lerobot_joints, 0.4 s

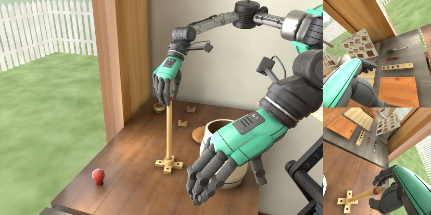R joints 109 62 -111 98 105 -47 -15, 529 -231 272, 0 -2 -100, 71 70 -1, 31, tips 14 24 125, 24 69 125, 7 69 125, -10 40 66, -22 39 59. L joints 48 41 -18 105 42 -98 24, 539 280 340, 0 0 -100, -100 0 0, 96, tips 15 12 123, 21 -106 124, 4 -106 125, -13 -107 122, -28 -104 102. Torso joints 347. Base. Camera 710 626 652, -16 -89 -42, -98 18 -1
{"right_j1.pos": 108.6, "right_j2.pos": 62.3, "right_j3.pos": -110.9, "right_j4.pos": 97.5, "right_j5.pos": 105.0, "right_j6.pos": -47.5, "right_j7.pos": -14.8, "right_grip.pos": 32, "right_thumb_x.pos": 14.4, "right_thumb_y.pos": 23.9, "right_thumb_z.pos": 124.5, "right_index_x.pos": 23.9, "right_index_y.pos": 69.4, "right_index_z.pos": 125.5, "right_middle_x.pos": 6.7, "right_middle_y.pos": 69.4, "right_middle_z.pos": 125.3, "right_ring_x.pos": -9.6, "right_ring_y.pos": 40.3, "right_ring_z.pos": 65.8, "right_little_x.pos": -21.5, "right_little_y.pos": 39.2, "right_little_z.pos": 59.2, "left_j1.pos": 47.5, "left_j2.pos": 41.4, "left_j3.pos": -18.1, "left_j4.pos": 105.0, "left_j5.pos": 42.3, "left_j6.pos": -97.5, "left_j7.pos": 23.6, "left_grip.pos": 100, "left_thumb_x.pos": 15.1, "left_thumb_y.pos": 12.0, "left_thumb_z.pos": 123.1, "left_index_x.pos": 21.1, "left_index_y.pos": -105.7, "left_index_z.pos": 124.2, "left_middle_x.pos": 4.0, "left_middle_y.pos": -106.2, "left_middle_z.pos": 125.3, "left_ring_x.pos": -12.5, "left_ring_y.pos": -106.9, "left_ring_z.pos": 121.5, "left_little_x.pos": -28.1, "left_little_y.pos": -104.4, "left_little_z.pos": 102.2, "t1.pos": 347.0, "forward.pos": 0.0, "left.pos": 0.0, "turn_left.pos": 0.0}

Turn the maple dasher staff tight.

{"right_j1.pos": 93.8, "right_j2.pos": 49.2, "right_j3.pos": -92.7, "right_j4.pos": 70.2, "right_j5.pos": 126.8, "right_j6.pos": -79.1, "right_j7.pos": -76.2, "right_grip.pos": 32, "right_thumb_x.pos": 14.5, "right_thumb_y.pos": 23.3, "right_thumb_z.pos": 124.0, "right_index_x.pos": 24.0, "right_index_y.pos": 69.1, "right_index_z.pos": 125.4, "right_middle_x.pos": 6.7, "right_middle_y.pos": 69.5, "right_middle_z.pos": 125.3, "right_ring_x.pos": -9.6, "right_ring_y.pos": 40.3, "right_ring_z.pos": 66.0, "right_little_x.pos": -21.4, "right_little_y.pos": 39.1, "right_little_z.pos": 59.2, "left_j1.pos": 47.7, "left_j2.pos": 41.5, "left_j3.pos": -18.0, "left_j4.pos": 105.0, "left_j5.pos": 42.5, "left_j6.pos": -97.7, "left_j7.pos": 23.6, "left_grip.pos": 100, "left_thumb_x.pos": 15.1, "left_thumb_y.pos": 12.0, "left_thumb_z.pos": 123.1, "left_index_x.pos": 21.1, "left_index_y.pos": -105.7, "left_index_z.pos": 124.2, "left_middle_x.pos": 4.0, "left_middle_y.pos": -106.2, "left_middle_z.pos": 125.3, "left_ring_x.pos": -12.5, "left_ring_y.pos": -106.9, "left_ring_z.pos": 121.5, "left_little_x.pos": -28.1, "left_little_y.pos": -104.4, "left_little_z.pos": 102.2, "t1.pos": 345.3, "forward.pos": 0.1, "left.pos": 0.1, "turn_left.pos": 0.0}
